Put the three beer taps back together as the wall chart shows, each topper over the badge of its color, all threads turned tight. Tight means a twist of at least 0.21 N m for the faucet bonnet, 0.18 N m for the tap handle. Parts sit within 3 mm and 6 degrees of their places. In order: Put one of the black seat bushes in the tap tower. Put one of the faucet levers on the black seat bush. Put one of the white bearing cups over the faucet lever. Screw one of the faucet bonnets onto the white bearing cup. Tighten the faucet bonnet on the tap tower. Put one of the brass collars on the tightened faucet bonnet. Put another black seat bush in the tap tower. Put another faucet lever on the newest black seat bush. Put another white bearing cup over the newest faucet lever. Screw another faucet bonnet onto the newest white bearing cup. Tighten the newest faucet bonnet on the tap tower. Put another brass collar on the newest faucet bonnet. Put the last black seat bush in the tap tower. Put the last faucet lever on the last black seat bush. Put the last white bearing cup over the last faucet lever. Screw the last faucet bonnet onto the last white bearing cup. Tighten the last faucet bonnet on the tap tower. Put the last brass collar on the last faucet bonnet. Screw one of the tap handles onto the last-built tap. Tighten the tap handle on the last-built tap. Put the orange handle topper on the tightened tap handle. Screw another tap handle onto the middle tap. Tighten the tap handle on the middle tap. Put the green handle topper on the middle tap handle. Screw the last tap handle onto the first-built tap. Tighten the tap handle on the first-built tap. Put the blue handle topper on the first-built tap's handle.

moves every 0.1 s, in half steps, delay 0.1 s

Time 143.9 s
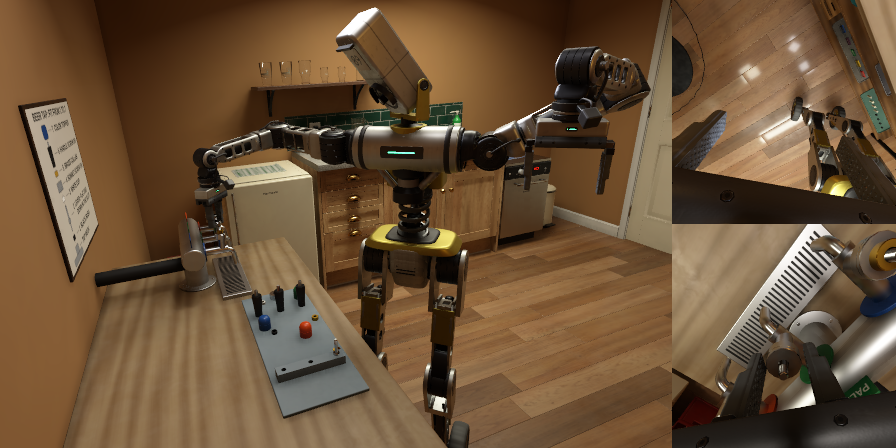C520 R395614575500600500494500400038e445551626 L602560445500600500409500541110e653517494

R500500500500382500500
R500500500500382500500e500500500
R500500500500384500500
R500500500500384500500e503504503
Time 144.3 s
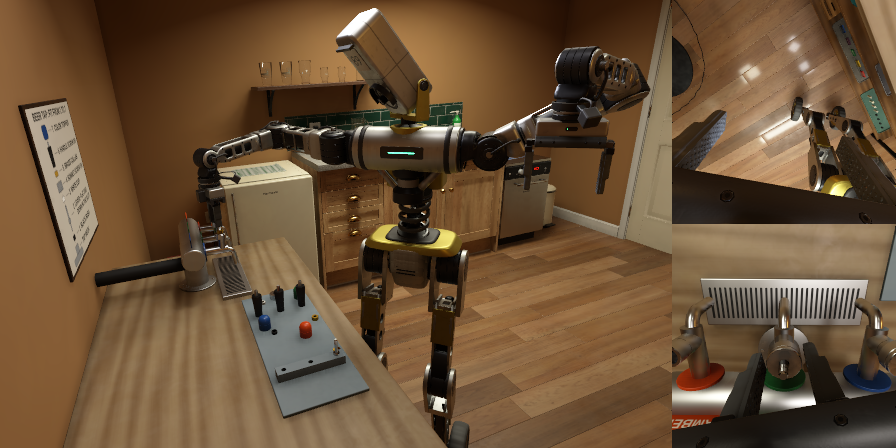C520 R395614575500600500574500432038e445551626 L602560445500600500409500541110e653517494

R500500500500382500500
R500500500500382500500
R500500500500382500500e498504499
R500500500500382500500
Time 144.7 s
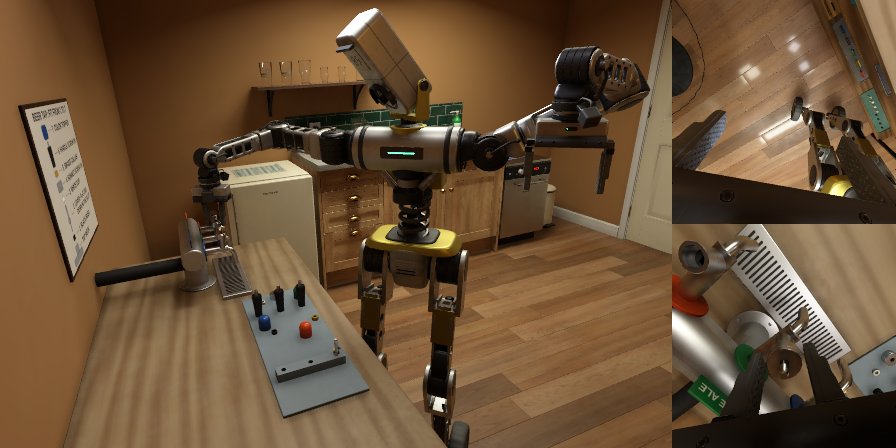C520 R395614575500600500599500515038e445552626 L602559445500600500409500541110e653517494

R500500500500382500500
R500500500501384498500e500500500
R500500500501384498500
R500500500500382500500e498508499
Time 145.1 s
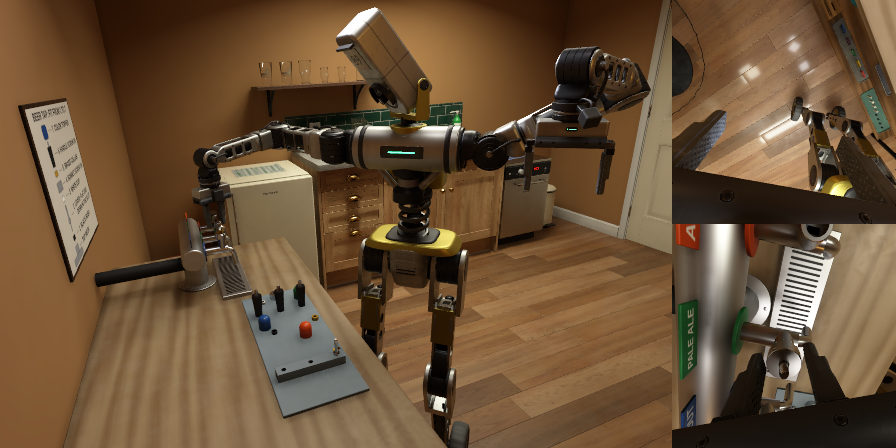C520 R395614575500600500550500586038e445552626 L602560445500600500409500541110e653517494

R500500500500382500500
R500500500500390500500
R500500500500432500500
R500500500500476500500
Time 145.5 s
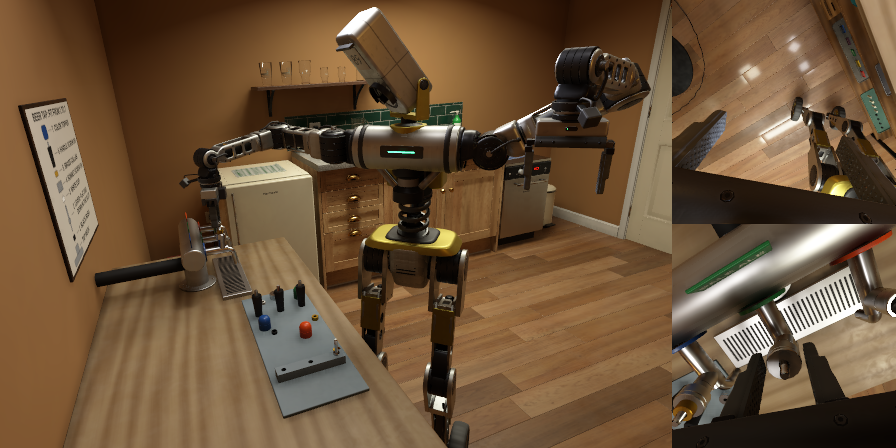C520 R395614575500600500479500598038e445551626 L602560445500600500409500541110e654517494

hold
hold
R500500500500502500462
hold
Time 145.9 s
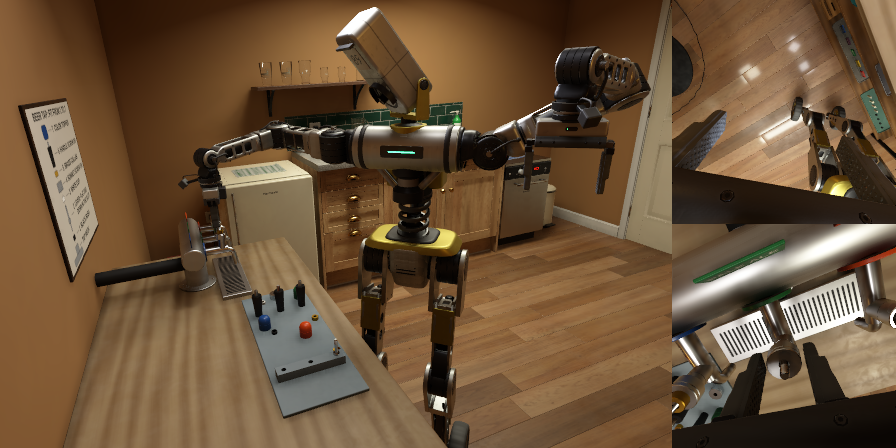C520 R395614575500600500477500597038e445551626 L602560445500600500409500541110e654517494

hold
hold
R500500500500508500500
R500500500500550500500e500504500
R500500500500594500500
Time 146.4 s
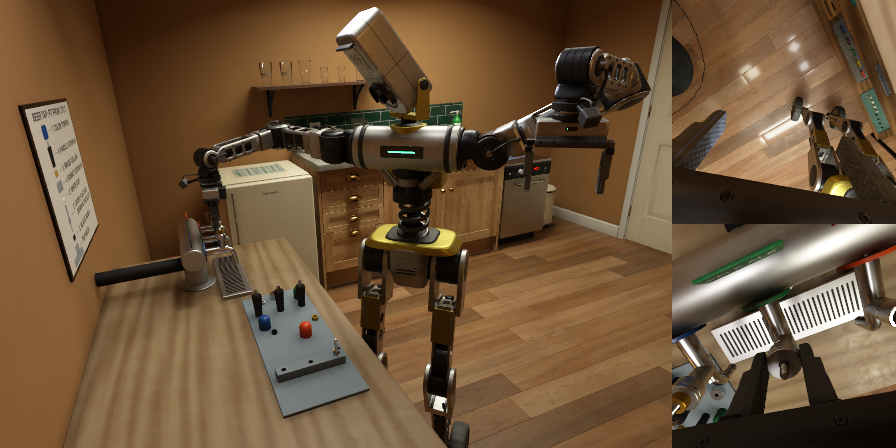C520 R395614575500600500485500599031e445552626 L602560445500600500409500541110e653517494

R500500500500612500500e498506499
R500500500500616500500
R500500500500618500500
R500500500500618500500e500498500
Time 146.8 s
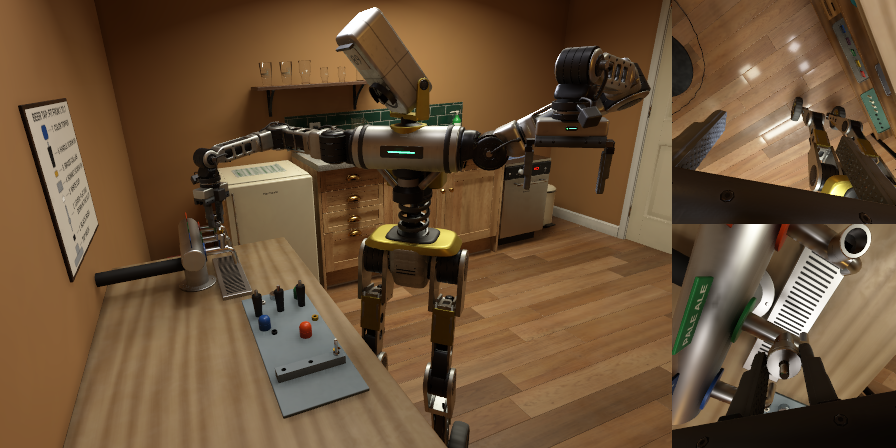C520 R395614575500600500555500583031e445552626 L602559445500600500409500541110e653517494

R500500500500618500500
R500500500500618500500e500502500
R500500500500618500500
R500500500500618500500e498506499
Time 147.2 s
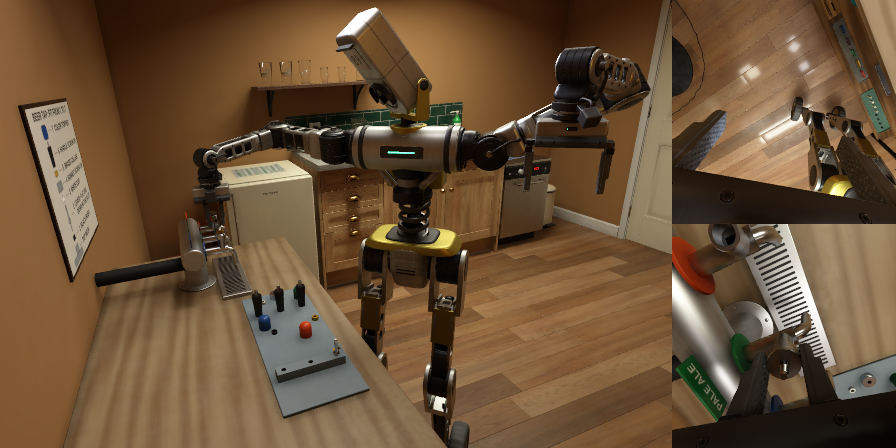C520 R395614575500600500600500498031e445551626 L602560445500600500409500541110e653517494

R500500500500618500500
R500500500500618500500
R500500500502618501500e500498500
R500500500502618501500
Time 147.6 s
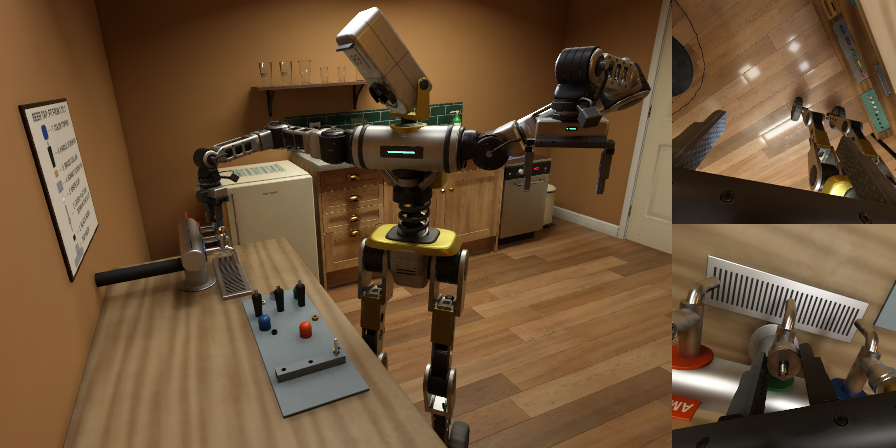C520 R395614575500600500561500421031e445551626 L602560445500600500409500541110e654517494

R500500500500616500500e500500500
R500500500500616500500
R500500500502618501500e498506499
R500500500502618501500
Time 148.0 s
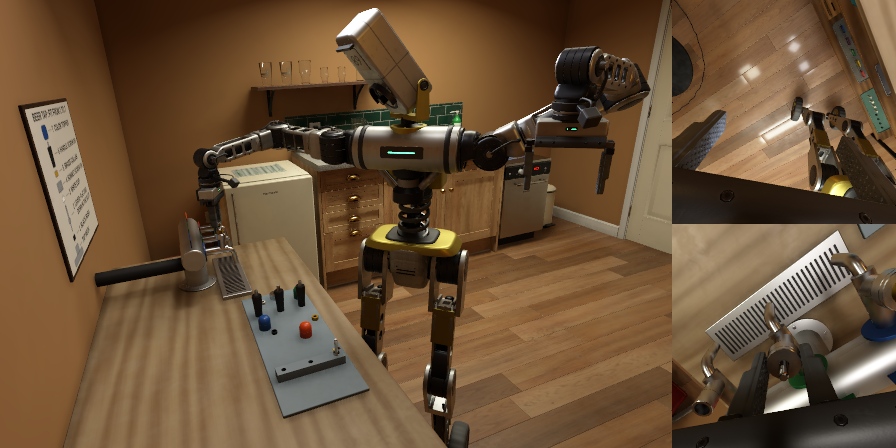C520 R395614575500600500488500401031e446551626 L602560445500600500409500541110e653517494

R500500500500618500500
R500500500500618500500e500498500
R500500500500618500500
R500500500500618500500e498504499
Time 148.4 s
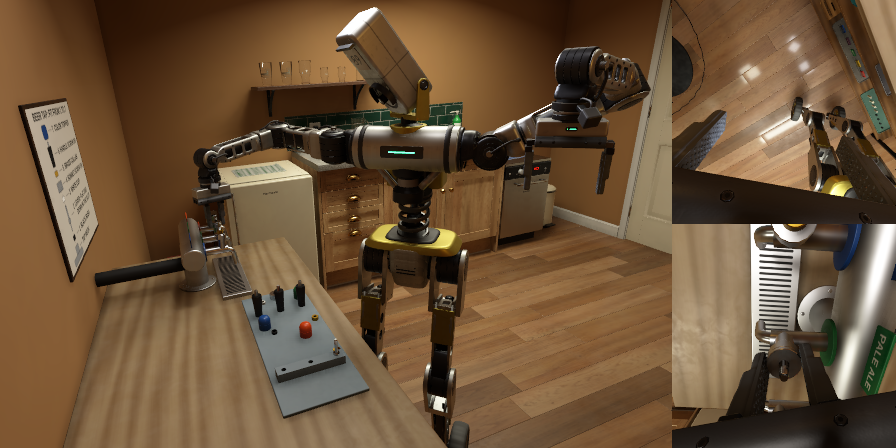C520 R395614575500600500409500457031e446551626 L602560445500600500409500541110e653517494

R500500500500618500500
R500500500500610500500
R500500500500568500500
R500500500500524500500
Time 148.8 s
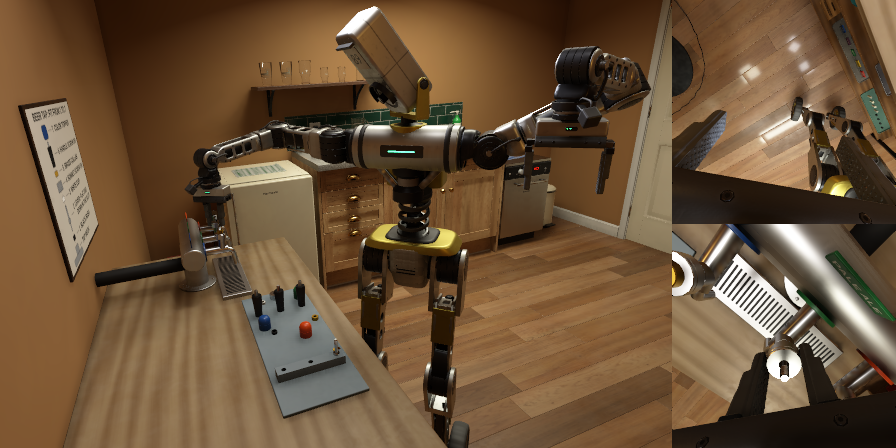C520 R395614575500600500407500537031e445551626 L602560445500600500409500541110e654517494

hold
hold
R500500500500500500510
R500500500500500500508
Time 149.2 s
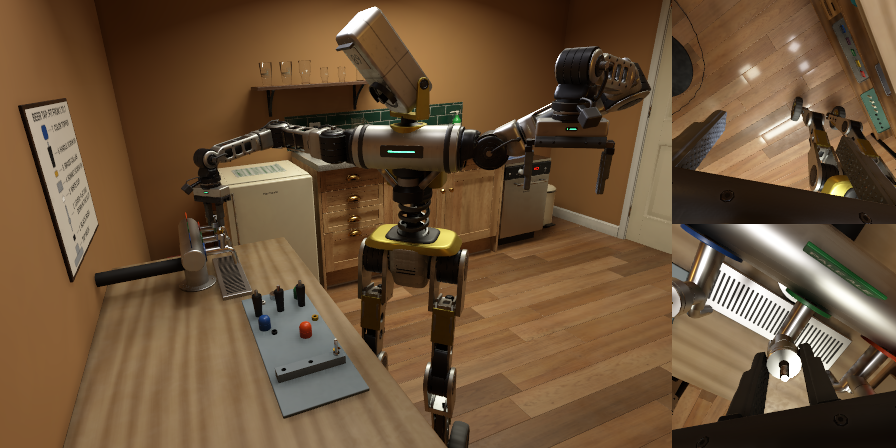C520 R395614575500600500409500542031e445551626 L602560445500600500409500541110e654517494

hold
hold
R500500500500490500500
R500500500500450500500e500508500
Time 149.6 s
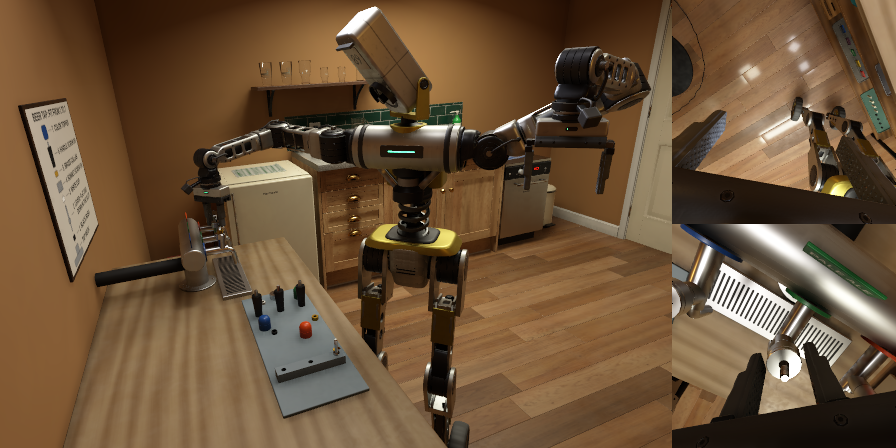C520 R395614575500600500409500541039e445551626 L602560445500600500409500541110e654517494

R500500500500406500500
R500500500500386500500
R500500500500384500500e498504499
R500500500500382500500
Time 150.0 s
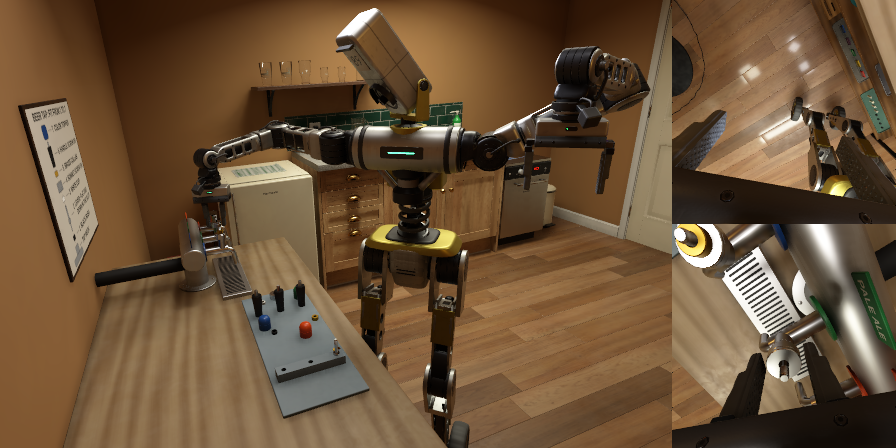C520 R395614575500600500401500483039e445551626 L602559445500600500409500541110e653517494

R498500499500382500500
R500500500500382500500e500502500
R500500500500382500500
R500500500500384500500e503504503
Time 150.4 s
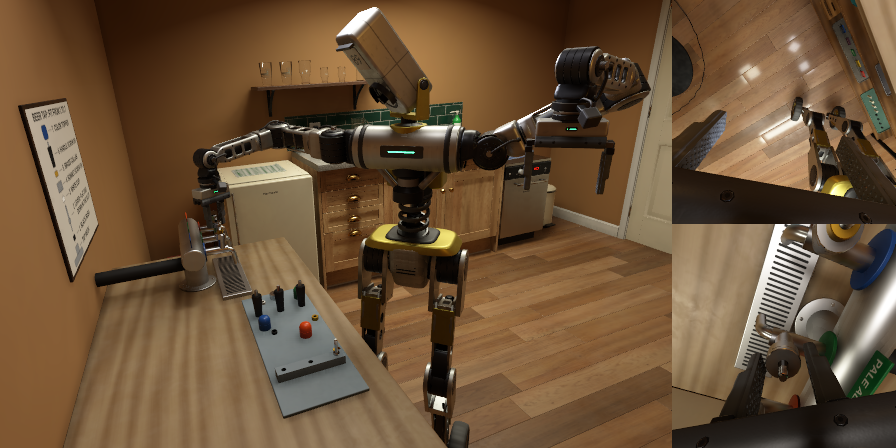C520 R395614575500600500461500408039e445552626 L602560445500600500409500541110e653517494

R500500500500384500500
R500500500500382500500
R500500500500382500500e498504499
R500500500500382500500
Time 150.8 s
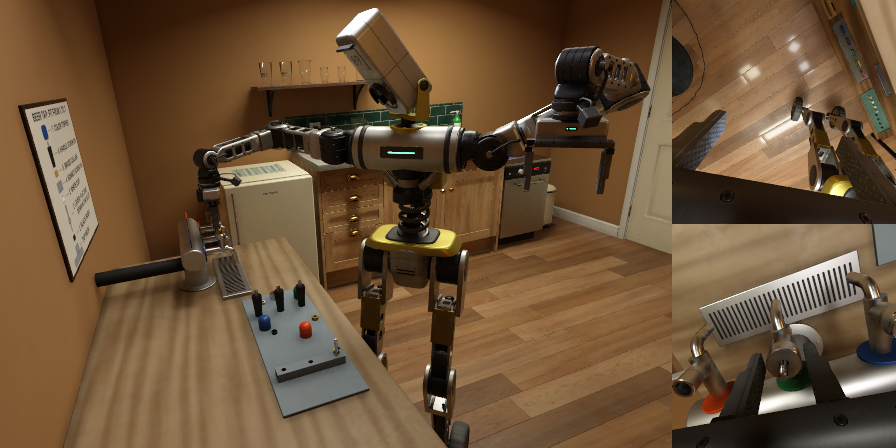C520 R395614575500600500547500412039e445552626 L602560445500600500409500541110e653517494

R500500500500382500500
R500500500500382500500e500502500
R500500500500382500500
R499500502500384500500e500504500
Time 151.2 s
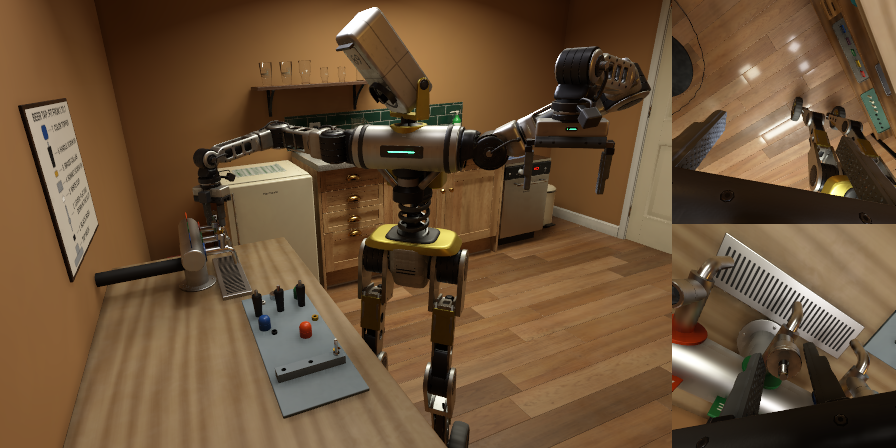C520 R395614575500600500598500482039e445552626 L602560445500600500409500541110e653517494

R500500500500384500500
R500500500500382500500e500500500
R500500500501382498500
R500500500501382498500e498506499
